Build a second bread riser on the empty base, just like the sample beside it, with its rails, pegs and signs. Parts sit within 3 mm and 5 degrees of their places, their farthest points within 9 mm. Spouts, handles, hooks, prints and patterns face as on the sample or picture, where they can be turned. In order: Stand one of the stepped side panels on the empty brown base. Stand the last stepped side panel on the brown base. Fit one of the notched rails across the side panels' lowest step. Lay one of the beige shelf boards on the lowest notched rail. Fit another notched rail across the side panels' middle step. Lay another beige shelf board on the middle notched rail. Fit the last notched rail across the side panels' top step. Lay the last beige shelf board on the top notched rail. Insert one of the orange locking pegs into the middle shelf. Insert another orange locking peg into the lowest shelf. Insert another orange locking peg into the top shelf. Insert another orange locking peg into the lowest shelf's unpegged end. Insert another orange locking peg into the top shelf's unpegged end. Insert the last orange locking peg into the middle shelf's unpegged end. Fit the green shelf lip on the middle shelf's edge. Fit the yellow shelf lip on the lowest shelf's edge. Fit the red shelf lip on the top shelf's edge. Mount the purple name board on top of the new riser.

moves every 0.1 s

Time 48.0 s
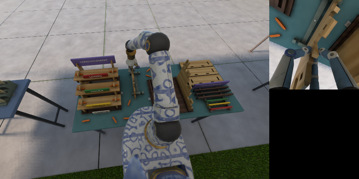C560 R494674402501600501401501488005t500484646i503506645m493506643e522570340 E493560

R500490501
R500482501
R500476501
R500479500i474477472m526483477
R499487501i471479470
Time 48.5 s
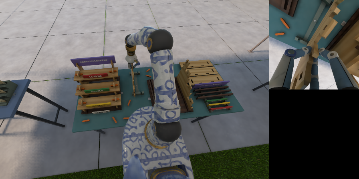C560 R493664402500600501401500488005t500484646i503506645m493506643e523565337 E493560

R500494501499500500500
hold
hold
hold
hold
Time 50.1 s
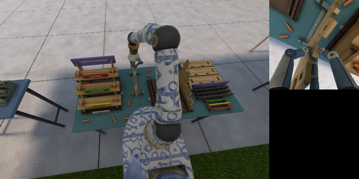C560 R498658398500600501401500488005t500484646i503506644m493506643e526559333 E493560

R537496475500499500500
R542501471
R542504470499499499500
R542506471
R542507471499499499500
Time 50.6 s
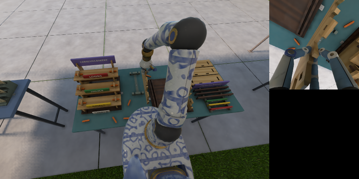C560 R520659383501600501401501487005t500484646i503506644m493506643e537548322 E493560

R541508471
R538508473
R533508477
R526508482
R518506488500499499500
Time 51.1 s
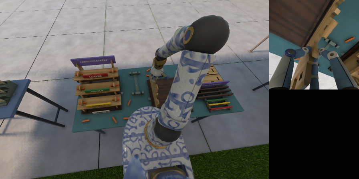C560 R540663368501600501401501486005t500484646i503506644m493506643e544544314 E493560

R511504494
R504502498
hold
hold
hold
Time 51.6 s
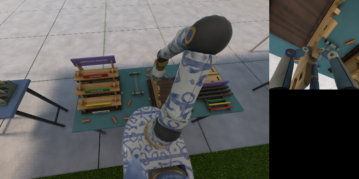C560 R542664366502600501401502485005t500484646i503506644m493506643e545543313 E493560

R501504501
R501508501
R500510501
R500510501
R500509501
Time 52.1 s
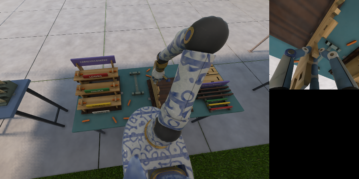C560 R543668367502600501401502485005t500484646i503506644m493506643e546545315 E493560

R500509501
R499508500
R499507500
R500507501499500500500
R500508503498500500500
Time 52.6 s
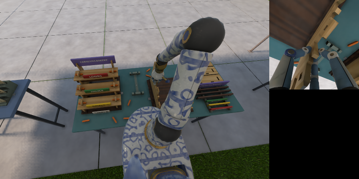C560 R542671367502600501401502485005t500485646i503506644m493506643e546547318 E493560

R499510502498500500500
R499511501498500500500
R500511500
R500512499
hold
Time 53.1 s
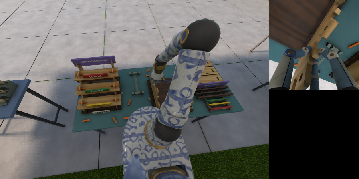C560 R542674368502600499401502485005t500485645i502507644m493507643e546549322 E493560

hold
Rt500527483
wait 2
R500506501t500515492i484488487m514490490
R500503501t500501500i499500500m501500500
R500502501t500499500i501500500m499500500
R499502501t500499500i501500500m499500500
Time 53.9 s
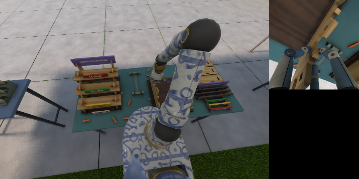C560 R542673367502600499401502485010t500483646i504508646m491508644e546549321 E493560

R499497501t500499499i501500499m499500499
R500490501t500498499i501500499m499501499
R500482501t500491500i513505500m491504501
R500476501t500483501i524509501m485507503
R500474501t500482501i525510501m480509503
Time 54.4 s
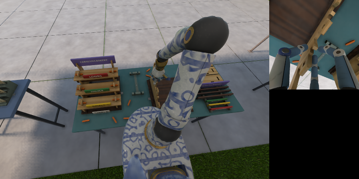C560 R542664367502600499401501485037t500469646i521514646m480513645e546545315 E493560

R500475501i517507501m485507502
R500482500500503500500t500496500m490505501
R500487500500506500500
R499491499500509500500
R499492498500513500500
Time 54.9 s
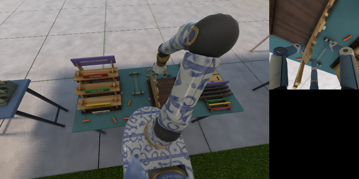C560 R542654366501600499400501496059t500462646i532519646m468519646e544540308 E493560

R500493496500517500500
R500493495500520500500
R500492494501524500500
R501491493501528500500
R501492492501530500500
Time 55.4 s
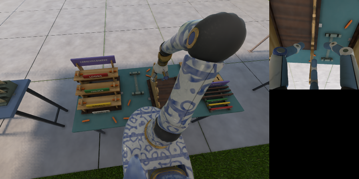C560 R542649362501600501408501540059t500462646i532519646m468519646e541537302 E493560

R501493491501530500500
R501493490501530501500
R502493490501530501500
R502495490500526501500
R502496491500522500500
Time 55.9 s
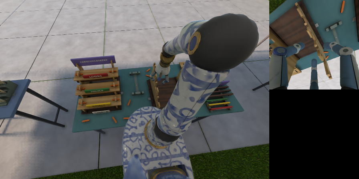C560 R543645356500600503441498581059t500462646i532519646m468519646e538534293 E493560

R502496492500518500500
R502497492500515501500
R502498493500512501500
R501498495500509500500
R500500498
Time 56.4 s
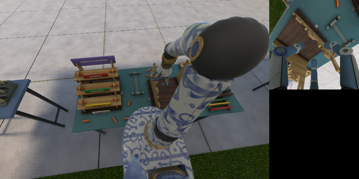C560 R544642352500600503462497593059t500462646i532519646m468519646e536533288 E493560

R500501500500501500500
hold
hold
hold
B499497500
B498493500
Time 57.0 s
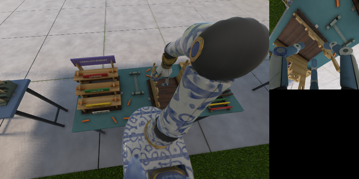C560 R544642352500600503462497593059t500462646i532519646m468519646e536533287 E493560

B497487500
B496482500
B495477500
B494472500
B493468500
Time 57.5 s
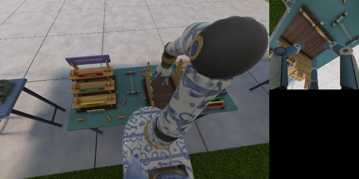C559 R544642354500600504462496593059t500462646i532519646m468519646e535533292 E493560

B492464499
B491461499
B491457499
B491455499
B491453499
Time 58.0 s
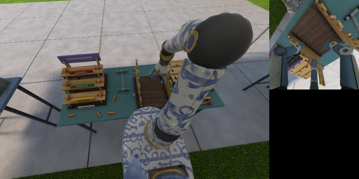C557 R542640366500600505462495593059t500462646i532519646m468519646e533534314 E493560

B490452500
B487451500
R502502500 B485450500
B484448500
B486450500
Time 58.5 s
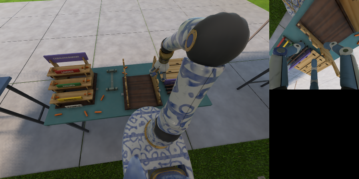C558 R542639368500600506462495593059t500462646i532519646m468519646e536534313 E493560

R501507502 B487451500
R501509501496500501500 B488454500
R502511500 B489456500
R500510500496500500500 B490458500
R501509500 B491462500
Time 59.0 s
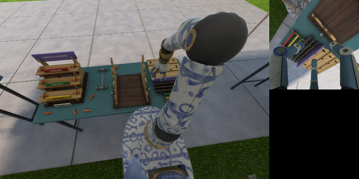C558 R542640368500600505463496593059t500462646i532519646m468519646e536535314 E493560

B492466500
R500508501496500501500 B493469500
B494474499
B495479499
R500507500 B496484500
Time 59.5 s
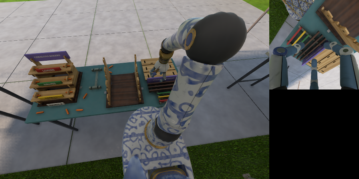C558 R542641368500600504463496593059t500462646i532519646m468519646e536535315 E493560

B497489501
B498495500
hold
hold
hold
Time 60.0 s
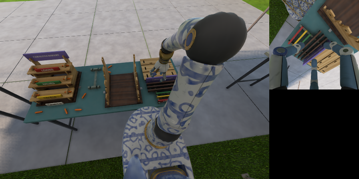C558 R542641368500600504463496593059t500462646i532519646m468519646e537535315 E493560

R501507501
hold
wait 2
R504512502497503501500
R507516503498507501500
R509519505498511501500
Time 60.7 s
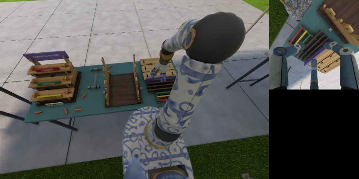C558 R543643368500600504468496595059t500462646i532519646m468519646e537535316 E493560

R509520504498514501500
R509520505498516501500
R509519504498516501500
R509518505499517501500
R510517505499519501500
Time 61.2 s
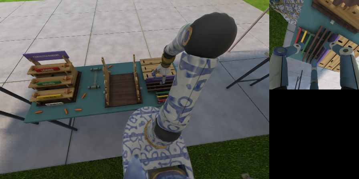C558 R548651370500600505497495600059t500462646i532519646m468519646e539538323 E493560

R510516505500520501500
R510517506500522501500
R510517505500524501500
R510518505500525502500
R511518506500528502500
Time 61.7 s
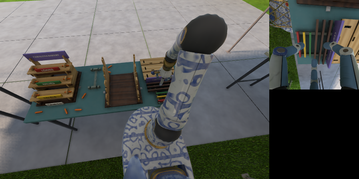C558 R553659372500600506539494592059t500462646i533519646m468519646e540542329 E493560

R512519507500530502500
R513518507501531502500
R513517508501531502500
R513517508501532503500
R512518508501531503500
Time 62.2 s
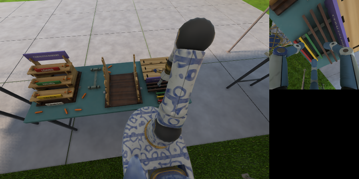C558 R559670374499600508584497554059t500462646i533519646m468519646e540548338 E493560

R512517507501529502500
R512516507501527502500
R511515507501524503500
R511516507501523503500
R510515508501521502500
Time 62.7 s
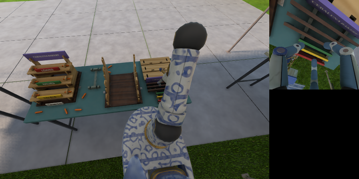C558 R564678376499600510599500512059t500462646i533519646m468519646e541554345 E493560

R510514507500519502500
R510514507500517503500
R510514507501517503500
R510515508501516502500
R510515507500515502500
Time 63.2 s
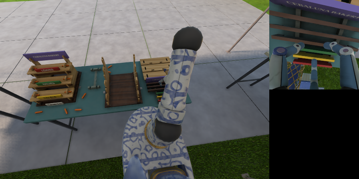C558 R569686378499599511597503475059t500462646i533519646m468519646e544560350 E493560

R510515507500513503500
R509513507501510503500
R505508506
R503503505500502501500
hold
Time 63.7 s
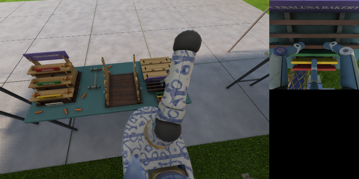C558 R572691379499599512592506461059t500462646i533519646m468519646e546564353 E493560

hold
Rt500499500i502501500m509494500
Rm508495502
Rm508495502
Rt500499500m510494500
